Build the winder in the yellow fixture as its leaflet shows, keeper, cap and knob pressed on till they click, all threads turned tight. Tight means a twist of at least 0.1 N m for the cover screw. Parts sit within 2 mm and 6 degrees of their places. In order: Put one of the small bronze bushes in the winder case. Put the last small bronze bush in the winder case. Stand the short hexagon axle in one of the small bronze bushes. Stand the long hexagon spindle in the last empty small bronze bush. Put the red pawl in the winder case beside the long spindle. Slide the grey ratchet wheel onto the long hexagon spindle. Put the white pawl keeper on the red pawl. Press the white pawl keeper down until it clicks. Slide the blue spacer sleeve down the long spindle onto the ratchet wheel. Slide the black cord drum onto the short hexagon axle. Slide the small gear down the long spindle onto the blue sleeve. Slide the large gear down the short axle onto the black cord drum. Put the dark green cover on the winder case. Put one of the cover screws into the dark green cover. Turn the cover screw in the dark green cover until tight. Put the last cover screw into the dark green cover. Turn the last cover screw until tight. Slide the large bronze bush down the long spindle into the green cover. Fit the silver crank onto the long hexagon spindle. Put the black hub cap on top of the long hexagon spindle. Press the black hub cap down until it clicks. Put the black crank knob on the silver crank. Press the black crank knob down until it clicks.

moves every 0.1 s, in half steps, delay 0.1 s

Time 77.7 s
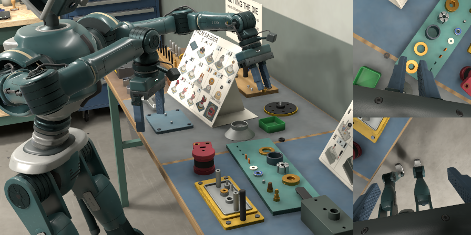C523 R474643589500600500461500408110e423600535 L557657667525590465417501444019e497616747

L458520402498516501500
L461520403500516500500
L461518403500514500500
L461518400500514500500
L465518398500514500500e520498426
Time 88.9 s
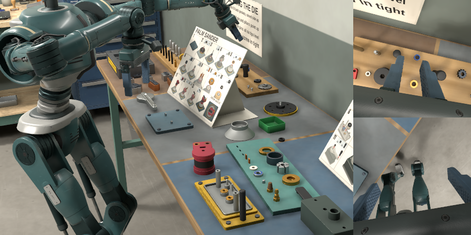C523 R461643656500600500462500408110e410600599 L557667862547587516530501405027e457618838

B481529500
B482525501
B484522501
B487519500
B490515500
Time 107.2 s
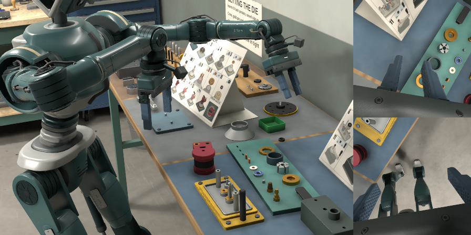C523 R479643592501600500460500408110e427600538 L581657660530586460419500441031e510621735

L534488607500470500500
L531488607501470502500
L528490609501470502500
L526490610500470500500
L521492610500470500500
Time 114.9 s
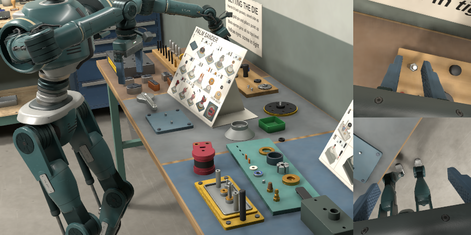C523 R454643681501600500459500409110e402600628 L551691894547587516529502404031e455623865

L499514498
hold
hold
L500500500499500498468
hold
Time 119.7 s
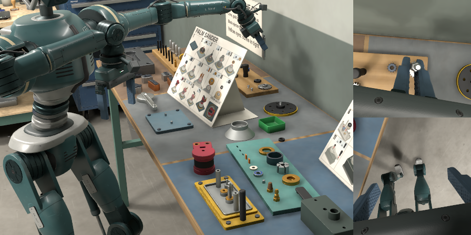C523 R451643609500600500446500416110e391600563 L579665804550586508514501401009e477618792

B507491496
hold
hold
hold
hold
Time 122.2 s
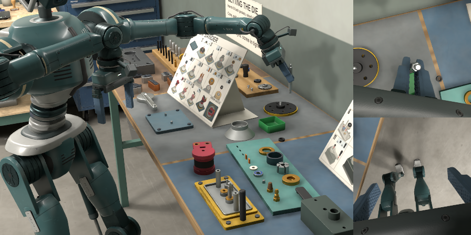C523 R450643604500600500445500416110e390600560 L586665703549586489477501403009e501624755

L473500393500514500500
L471500397500514500500
L468500396500514500500
L465500398500514500500
L462500397500514500500
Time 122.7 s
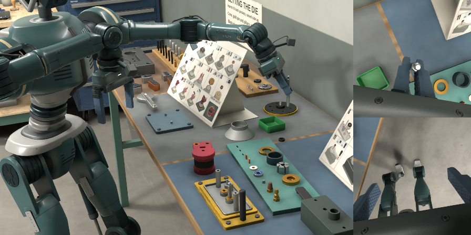C523 R450643604500600499445500416110e390600560 L579665677547587484466501406009e504624743

L459500399500512500500
L456500399500512500500
L452500401500514500500
L450498404498514501500
L446498406498512501500
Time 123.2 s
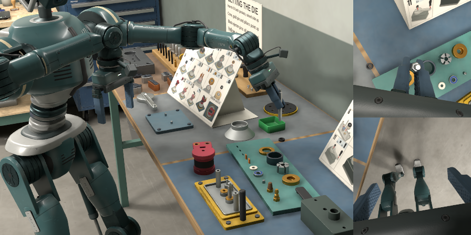C523 R450643604500600499445500416110e390600560 L566665646544587477453501412009e505625723

L444500405500512500500
L442502406499512498500
L439502410499512498500
L434504413500512500500
L433506414500512500500
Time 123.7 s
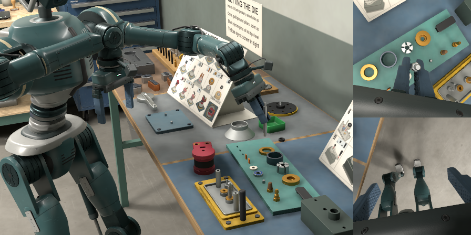C523 R450643604500600499445500416110e390600560 L552666623542586472445501417009e503625709

L430510418500512500500
L427514420500512500500
L427522424500510500500
L428530431500510500500
L438542443500510500500
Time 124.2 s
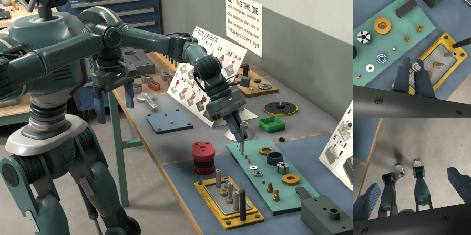C523 R450643604500600499445500416110e390600560 L532669601539587468436501423009e496626692

L453550458500508500500
L473550476498506501500
L491538492
L498522501
L500506500
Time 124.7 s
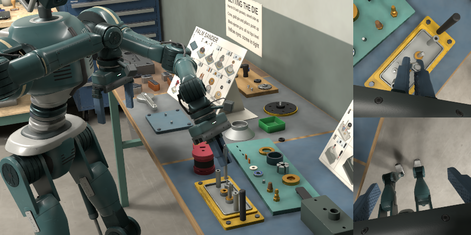C523 R450643604500600500445500416110e390600560 L521681591536586465431500428009e491632684

hold
hold
hold
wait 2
L499500503
hold
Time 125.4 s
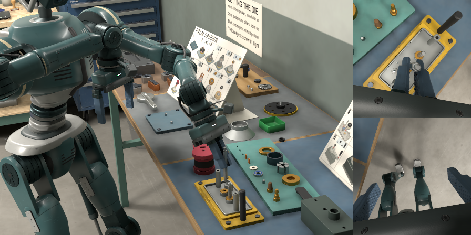C523 R450643604500600500445500416110e390600560 L521682591536586465431500428009e491632684

hold
hold
L497514502
L492528502
L494532501502500499500
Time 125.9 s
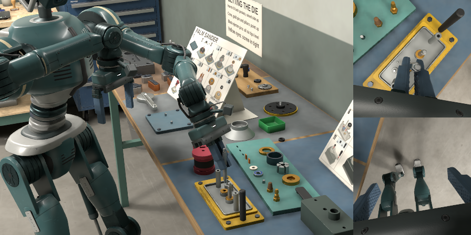C523 R450643604500600500445500416110e390600560 L521684591536587465431500428009e491633685

L498528501
L498522501500500500500
L498522501
L500520500
L500518500
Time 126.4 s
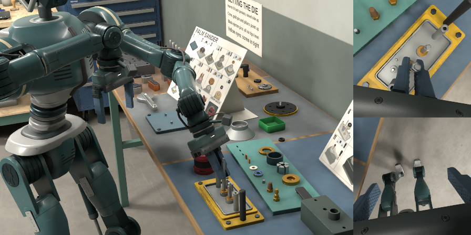C523 R450643604500600500445500416110e390600560 L520692592536587466431501428009e489637685

hold
hold
hold
L501506502501500502515
hold
hold
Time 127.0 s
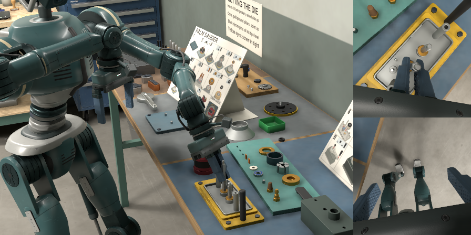C523 R450643604500600500445500416110e390600560 L520693592536587466431500428017e489637685

hold
L500486500
L500464500
L500438500
L500414500
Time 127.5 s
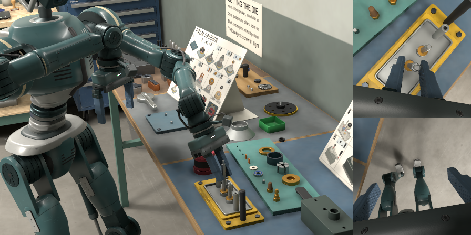C523 R450643604500600500445500416110e390600560 L520688592536587466431500428024e491634685

L514408508
L536422523503504501500
L561444541504506502497
L574466557502508503500
L581478564502510503500
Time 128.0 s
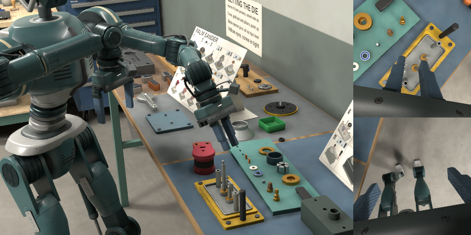C523 R450643604500600500445500416110e390600560 L530668598534588466429501430021e496625692

L579486570504510502500
L577488574504510502500
L574490577505510504500
L572492581505510504500
L567494581504510502500
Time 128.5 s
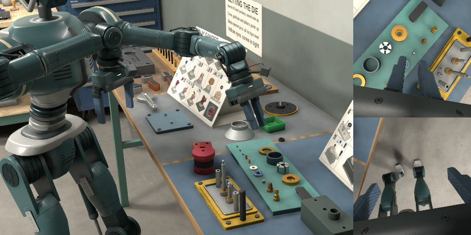C523 R450643604500600500445500416110e390600560 L549664616529590466423501436021e501623703

L565496585504510502500
L561496590505510504500
L554496591506510503500
L551496593506512503500
L546496596506512503500
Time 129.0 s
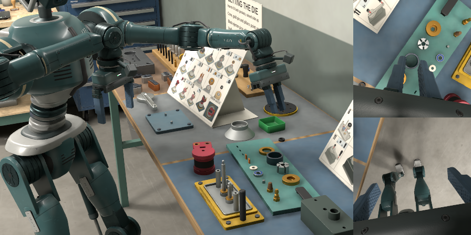C523 R450643604500600500445500416110e390600560 L567663643522592468417501445021e505621716

L542498598506512503500
L540498602506512503500
L535498602504510502500
L529496603505510501500
L524498606506512503500
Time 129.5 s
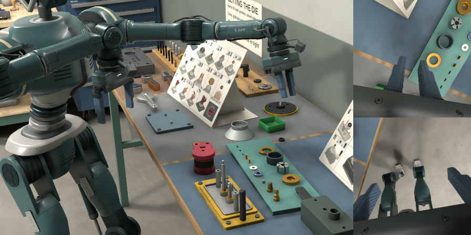C523 R450643604500600500445500416110e390600560 L578662667517594470412501453021e506620725

L519498606506512503500
L513500608506512503500
L507498609506512503500
L502498609505512501500
L498500609505512501500
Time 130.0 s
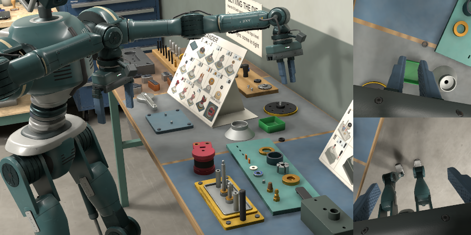C523 R450643604500600500445500416110e390600560 L582662697511596474407501464021e506618736

L493500608506510503500
L490500607506510503500
L484500606505510501500
L478502607505510501500
L472504608505510501500
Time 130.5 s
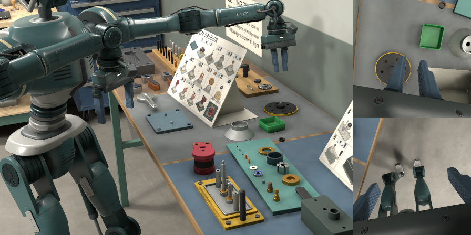C523 R450643604500600500445500416110e390600560 L579661730507598479403501475021e501618755

L467508604505510501500
L465510600505510501500
L460512599505510501500
L454518597505510501500
L456530588505508501500
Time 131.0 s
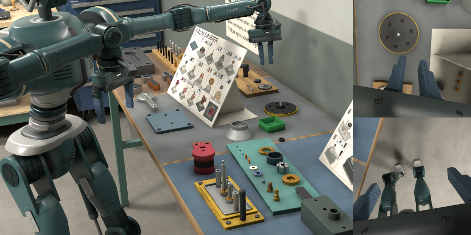C523 R450643604500600500445500416110e390600560 L571664755504598483401501483021e494619769

L464542569504508500500
L475546544503506501500
L489544520
L498532504
hold
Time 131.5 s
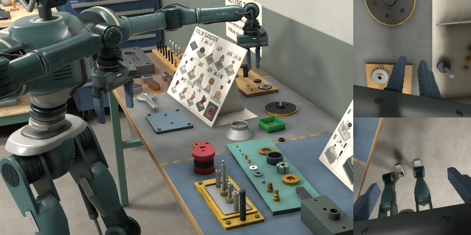C523 R450643604500600500445500416110e390600560 L562674771502599486401500489021e486621780

hold
hold
B499501500
B497504500
B493507500
